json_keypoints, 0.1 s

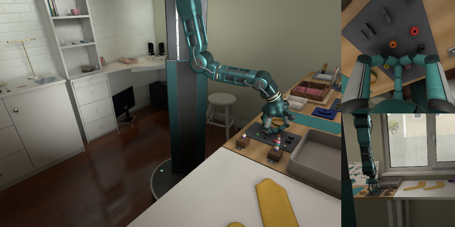R 254 359 10, 0 0 -100, -24 -97 0, 9, tips 0 -12 136, 11 7 136, -11 7 137. Base. Camera 1019 -12 501, -89 -7 -45, -6 100 -5
{"arm": {"points": [253.5, 359.2, 129.7, 257.3, 372.9, 9.7, 250.4, 345.0, 9.8], "thumb": [0.0, -11.7, 136.3], "index": [11.4, 6.6, 136.3], "middle": [-11.3, 6.5, 136.5]}, "base": [0.0, 0.0, 0.000]}

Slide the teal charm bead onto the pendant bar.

{"arm": {"points": [253.6, 359.3, 129.8, 256.3, 368.8, 9.8, 251.5, 349.3, 9.8], "thumb": [0.0, -7.1, 132.9], "index": [5.0, 2.6, 131.0], "middle": [-4.8, 2.5, 131.3]}, "base": [0.1, 0.0, 0.000]}
